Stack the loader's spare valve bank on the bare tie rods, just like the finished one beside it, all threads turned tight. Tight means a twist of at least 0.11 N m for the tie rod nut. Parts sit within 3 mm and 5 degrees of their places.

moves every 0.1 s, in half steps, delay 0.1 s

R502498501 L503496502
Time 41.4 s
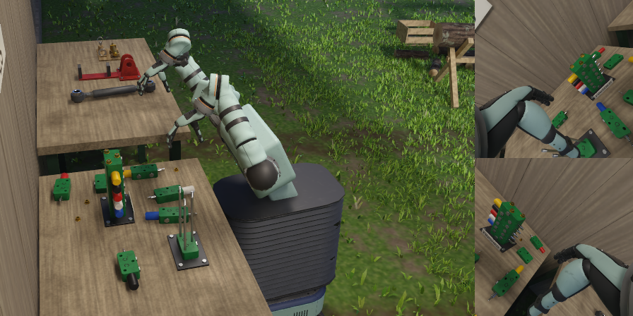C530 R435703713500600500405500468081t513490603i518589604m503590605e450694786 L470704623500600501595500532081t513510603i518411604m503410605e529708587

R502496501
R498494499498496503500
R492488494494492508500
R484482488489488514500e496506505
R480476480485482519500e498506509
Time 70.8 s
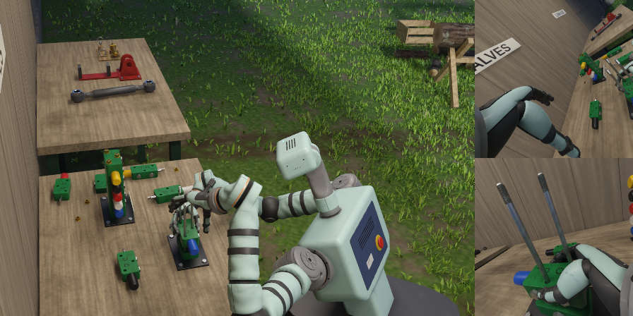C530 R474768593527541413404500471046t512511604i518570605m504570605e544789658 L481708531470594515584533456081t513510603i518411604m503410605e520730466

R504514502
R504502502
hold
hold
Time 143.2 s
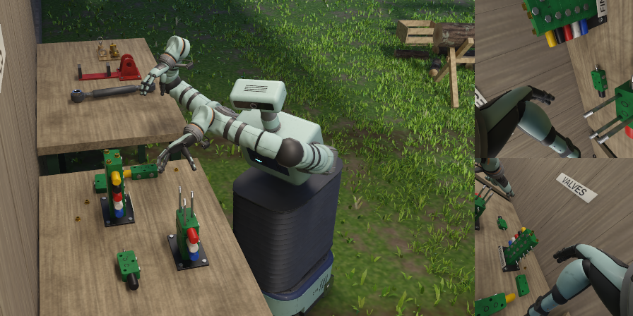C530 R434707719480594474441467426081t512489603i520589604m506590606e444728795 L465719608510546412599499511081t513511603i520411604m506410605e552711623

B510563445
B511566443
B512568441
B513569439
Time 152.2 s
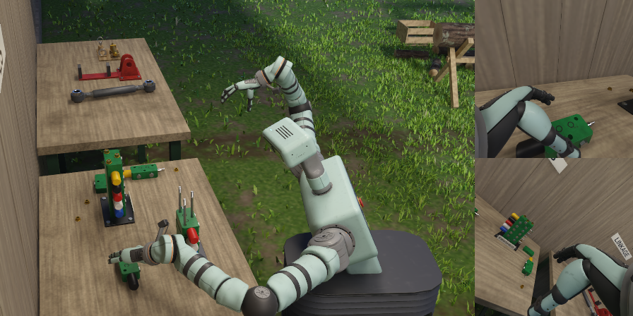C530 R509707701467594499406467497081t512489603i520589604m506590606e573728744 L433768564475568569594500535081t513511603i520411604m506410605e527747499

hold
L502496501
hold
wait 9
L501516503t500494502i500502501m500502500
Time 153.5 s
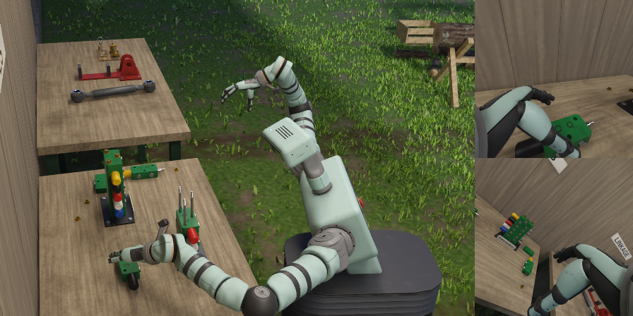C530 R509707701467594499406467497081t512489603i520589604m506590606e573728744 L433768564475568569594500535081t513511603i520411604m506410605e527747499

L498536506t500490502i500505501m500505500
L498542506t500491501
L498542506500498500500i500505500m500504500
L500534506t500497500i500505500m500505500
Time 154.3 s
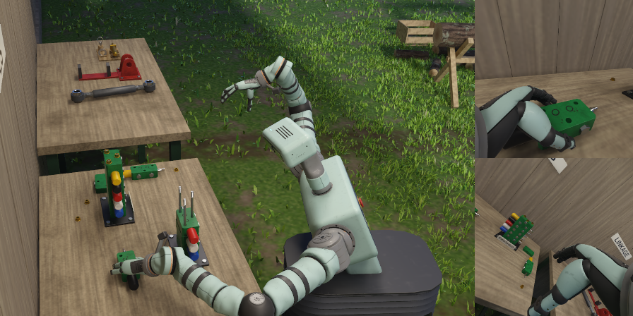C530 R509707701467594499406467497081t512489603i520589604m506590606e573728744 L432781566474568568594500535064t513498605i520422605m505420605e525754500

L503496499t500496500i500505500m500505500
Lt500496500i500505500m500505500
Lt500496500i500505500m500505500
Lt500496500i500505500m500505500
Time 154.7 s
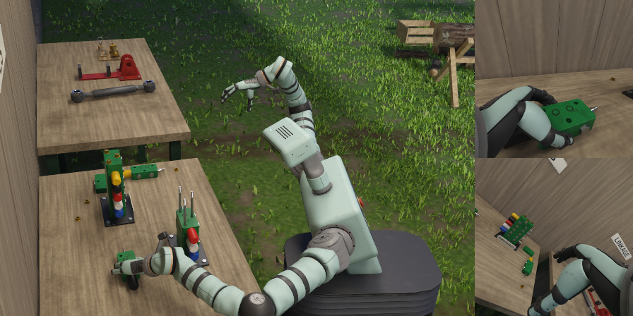C530 R509707701467594499406467497081t512489603i520589604m506590606e573728744 L432781566474568568594500535054t513494605i520428605m505426605e526754500

Lt500501500i500505500m500505500
Li500499500m500505500
Lt499499500i500501500m500501500
Lt500486499i499506500m500505499
Lt501473495i499513498m500511497
Lt502467492i499517498m499516496
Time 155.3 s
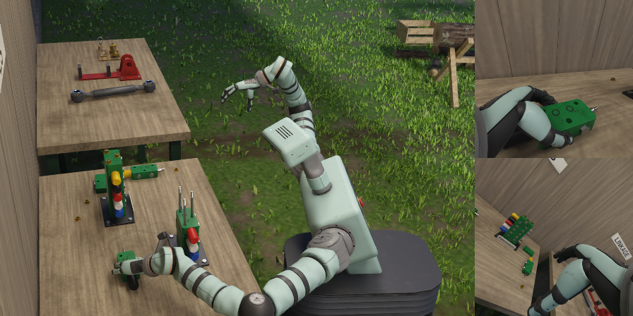C530 R509707701467594499406467497081t512489603i520589604m506590606e573728744 L432781566474568568594500535049t513492605i520430606m505430606e525754500

Li499516497
Lt502467491i499519497m499518495
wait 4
L503480499
L503462499
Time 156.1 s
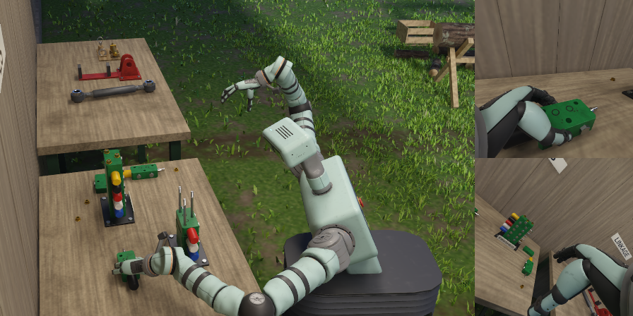C530 R509707701467594499406467497081t512489603i520589604m506590606e573728744 L432781566474568568594500535046t513490605i520431605m505431605e525754500

L506438502
L513418506
L524400510500498500500t508466491i498517497
L531392516
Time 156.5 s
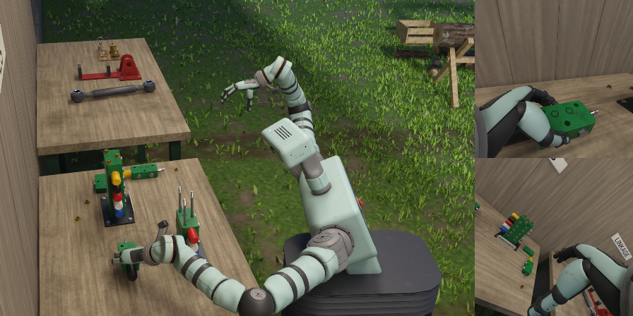C530 R509707701467594499406467497081t512489603i520589604m506590606e573728744 L433769567474568568593500536046t509490604i520433605m505431605e525749500

L537392522500498500500e500452506
L540394525e500452508
L546394527e499454510
L550398528501500503500t508466491e498458512
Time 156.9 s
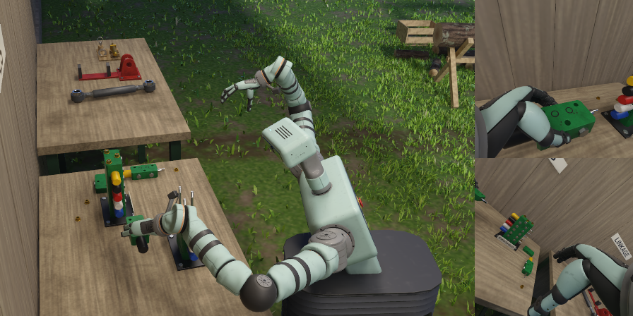C530 R509707701467594499406467497081t512489603i520589604m506590606e573728744 L441747572473569568593499537046t510490604i519432605m504431605e526739501

L556400530501502503500e503458509
L563406532e503458511
L569416534501504503500e507462511
L571430535501506503500e506470508
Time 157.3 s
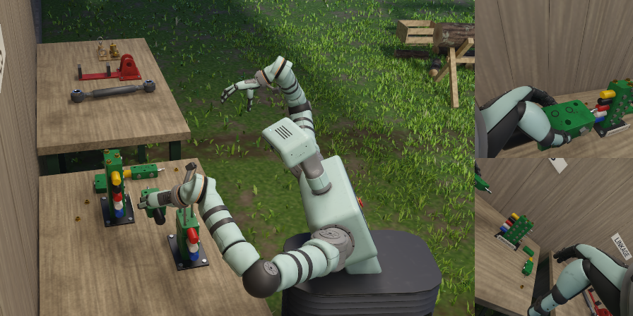C530 R509707701467594499406467497081t512489603i520589604m506590606e573728744 L453728580473568568593500536046t511490605i519432605m504432605e528729502

L570446532502508501500e506474506
L566462531500506500500e506476506
L559476527500504500500
L550490520499504497500
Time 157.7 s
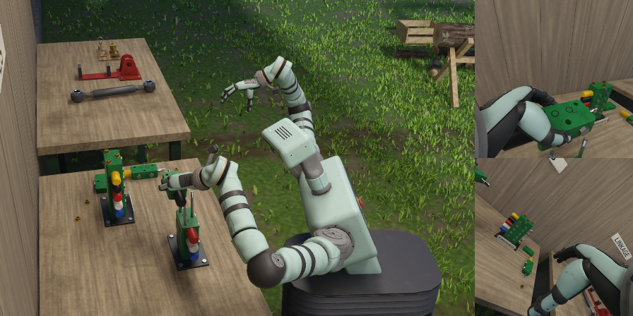C530 R508707701467594499406467497081t512489603i520589604m506590606e573728744 L467719587476567570595501532046t512491605i519432605m504432605e530722503

L540498514499504497500
L528500511
L515498505
L508494500
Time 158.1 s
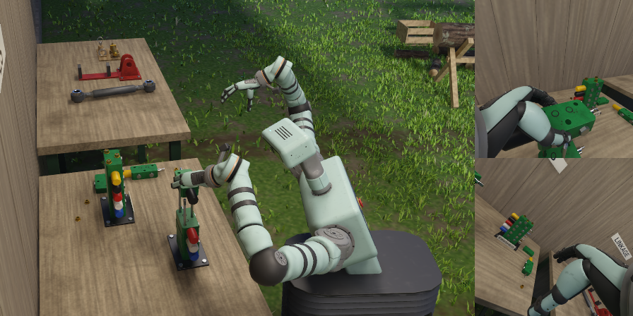C530 R509707701467594499406467497081t512489603i520589604m506590606e573728744 L474720591478568570595500530046t512491605i519432605m504432605e531720503

hold
hold
hold
hold
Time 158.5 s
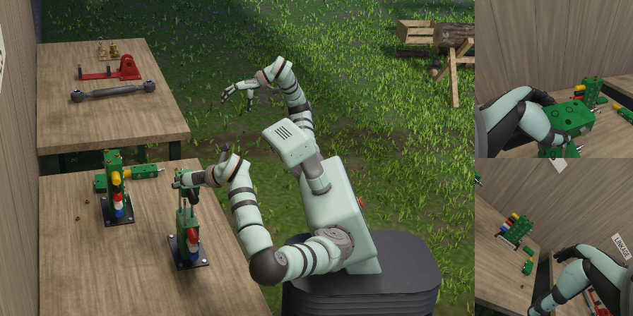C530 R509707701467594499406467497081t512489603i520589604m506590606e573728744 L474720591478568570595500530046t512491605i519432605m504432605e531720503

hold
L505490497
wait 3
Lt507466491m500516496
L505492497
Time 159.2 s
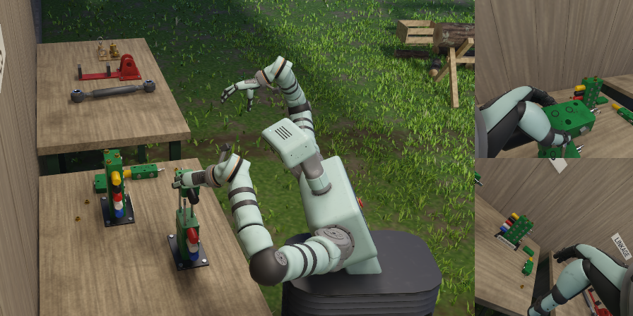C530 R509707701467594499406467497081t512489603i520589604m506590606e573728744 L475720591478568570595500530046t512491605i519432605m504432605e531720503

hold
hold
hold
hold
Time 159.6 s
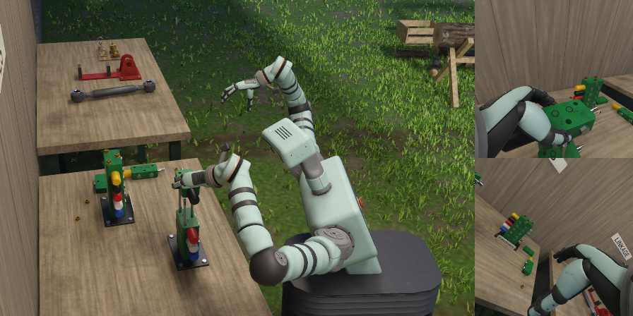C530 R509707701467594499406467497081t512489603i520589604m506590606e573728744 L475720591478568570595500530046t513491605i519432605m504432605e531720503

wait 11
Lt505466491
hold
hold
hold
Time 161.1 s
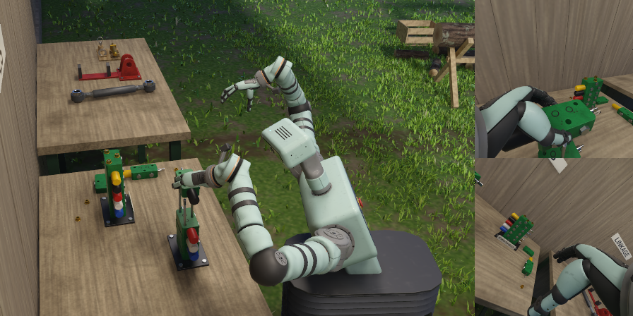C530 R509707701467594499406467497081t512489603i520589604m506590606e573728744 L475720591478568570595500530046t512491605i519432605m504432605e531720503

hold
L503494497498500499500
L503498499498502499500
L504502499498502499500
L504504499
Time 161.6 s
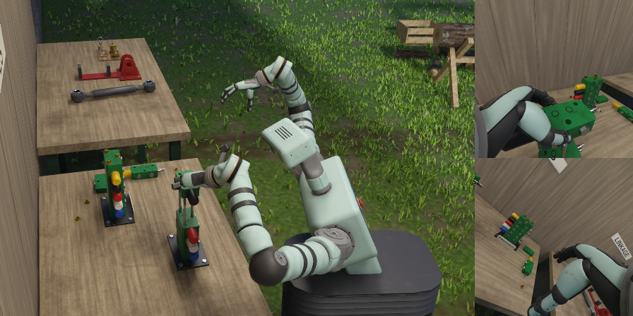C530 R509707701467594499406467497081t512489603i520589604m506590606e573728744 L474721591479569569596500529046t512491605i519432605m504432605e531720503

L505502497498500499500
L505502497
L505502497
L505504497
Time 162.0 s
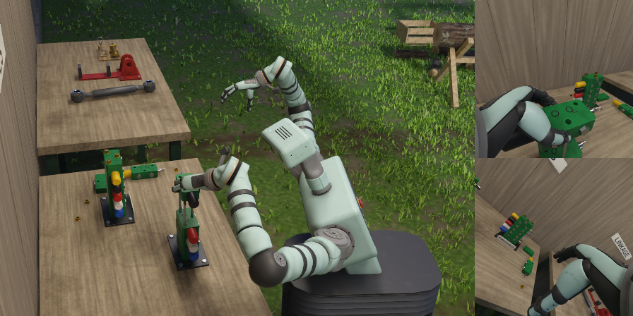C530 R509707701467594499406467497081t512489603i520589604m506590606e573728744 L475724591479570568596500529046t512491605i519432605m504432605e531721503

L503502497
L503502499
L504502499
L505500497
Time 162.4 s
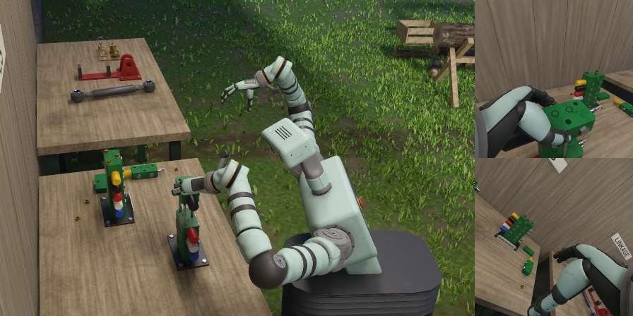C530 R509707701467594499406467497081t512489603i520589604m506590606e573728744 L474726591479570568596500529046t512491605i519432605m504432605e531722502

hold
hold
hold
L504510499
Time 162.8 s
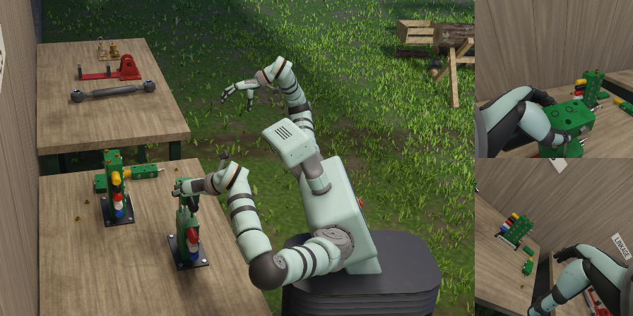C530 R509707701467594499406467497081t512489603i520589604m506590606e573728744 L474727591479570568596500529046t512491605i519432605m504432605e531723502

L504532499
L505548497
L505556497
L505554497
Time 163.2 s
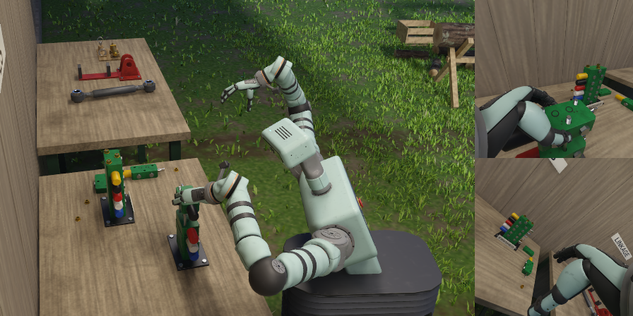C530 R509707701467594499406467497081t512489603i520589604m506590606e573728744 L474736591479570568596500529046t513491605i519432605m504432605e531726501

L505546497500502500500
L505532497
L505518497
L505504497
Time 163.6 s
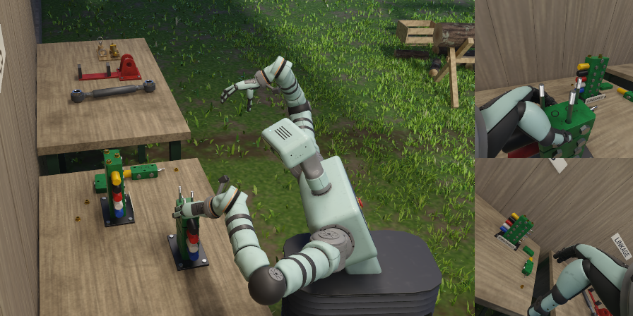C530 R509707701467594499406467497081t512489603i520589604m506590606e573728744 L474747591480570569596500529046t513491605i519432605m504432605e531731499

Lt504466491
L504494499
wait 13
Lt503466491
hold
hold
hold
hold
hold
hold
hold
hold
hold
hold
hold
hold
Lt502466491m501516496
hold
hold
hold
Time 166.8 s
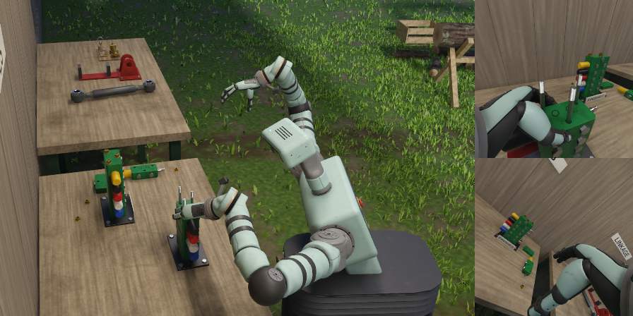C530 R509707701467594499406467497081t512489603i520589604m506590606e573728744 L475748591479570569596500529046t513490605i519432605m505432605e531731498

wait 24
E499500
E486503
E458508
E426514
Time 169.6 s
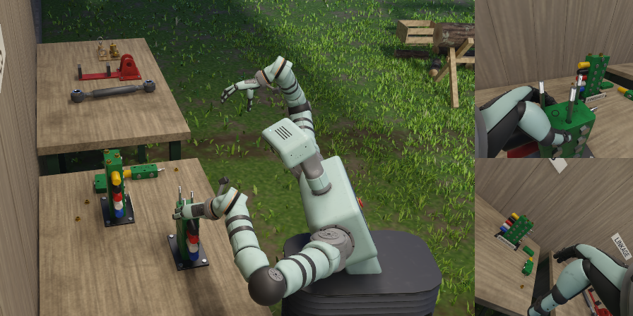C530 R509707701467594499406467497081t512489603i520589604m506590606e573728744 L475748591480570569596500529046t513490605i519432605m505432606e531731499

E403518
E399518
E415515
E447509
